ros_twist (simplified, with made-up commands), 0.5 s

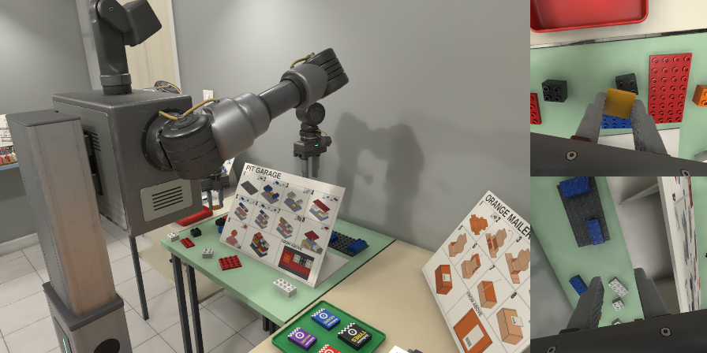R 598 -113 252, 0 0 -100, -100 4 0, 38. L 461 245 87, 0 -1 -100, 95 -31 1, 31. Base. Camera -299 -843 652, 65 69 -33, 72 -70 -4

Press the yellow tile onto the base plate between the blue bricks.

right_twist: {linear: {x: 0.000, y: 0.000, z: 0.000}, angular: {x: 0.00, y: 0.00, z: 0.00}}
right_gripper: {position: 0.038}
left_twist: {linear: {x: 0.101, y: -0.031, z: 0.025}, angular: {x: 0.00, y: 0.00, z: -0.65}}
left_gripper: {position: 0.001}
cmd_vel: {linear: {x: 0.000, y: 0.000}, angular: {z: 0.000}}
